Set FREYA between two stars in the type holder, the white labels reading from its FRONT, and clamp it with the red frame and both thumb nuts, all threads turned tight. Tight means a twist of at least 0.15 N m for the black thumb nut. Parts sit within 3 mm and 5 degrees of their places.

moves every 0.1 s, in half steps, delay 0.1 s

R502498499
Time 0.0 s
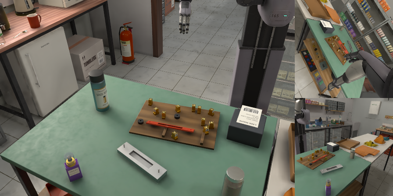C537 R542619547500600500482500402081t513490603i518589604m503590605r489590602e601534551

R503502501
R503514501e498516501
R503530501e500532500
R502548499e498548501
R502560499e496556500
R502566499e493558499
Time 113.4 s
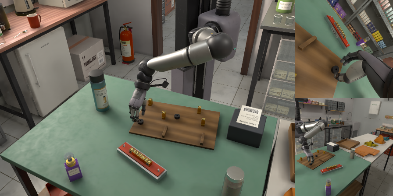C537 R485675454500600500449500414034t512516604i520563605m505563606r492534556e559601457

R501502502500504500500
R503512501
R503522501
R501530502
R501530502
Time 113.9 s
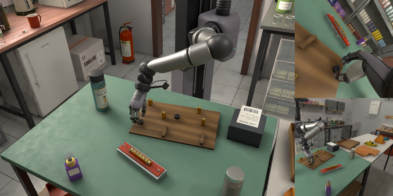C537 R485677454500600500448500415034t512516604i520563605m505563606r492534556e559601457

R501524502
hold
hold
R501500502
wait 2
Rt500505500i500496500m500494499
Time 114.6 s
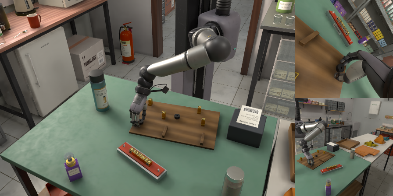C537 R485681454500600500448500415034t512516604i520563605m505563606r492534556e557603457

hold
Ri500496500m500495500
Rt500503500i500496500m500496500
Rt500503500i500496500m500496500
Rt500503500i500496500m500495500
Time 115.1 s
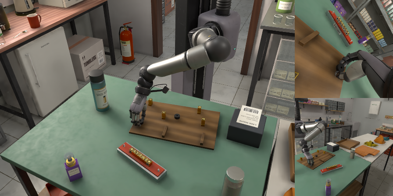C537 R485681454500600500448500415023t513521604i520557605m505556605r492534556e557603457

Rt500504500i500496500m500495500
Rt500499500i500496500m500501500
Rt500502500i500499500m500499500
Rt501507498i500499499m500497498r500500498
Rt501507499m500497499
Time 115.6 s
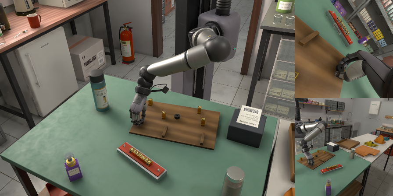C537 R485681454500600500448500415020t513521605i520554605m505554606r492534556e557603457

Rm500497499r500500497
R503494501t500505499i499497500
R503484501m500496499r500500498
R503470501r500500498
R501456502t500506499r500500498
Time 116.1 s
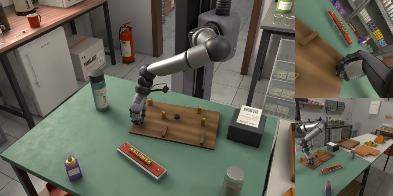C537 R485680454500600500448500415019t513523605i520554606m505553605r492534552e557603457

R498450497500496500500r500501498
R496454489500486500500
R489460469500466500500e484498500
R482464448500442500500e460504498
R471468426498420501500t500507498i500497499r500500499e432510498
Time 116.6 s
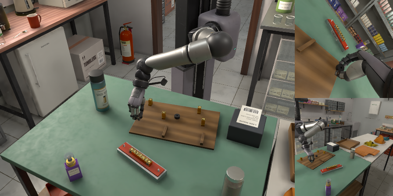C537 R484671451500600500458500409019t513522605i520554606m505553605r492535550e558600458

R465474412498402501500e410514501
R462484402498392501500e395524506
R460498399498388501500t500507498e378538513
R462510402498392501500e376548521
R468518412498402501500r500501499e376554530
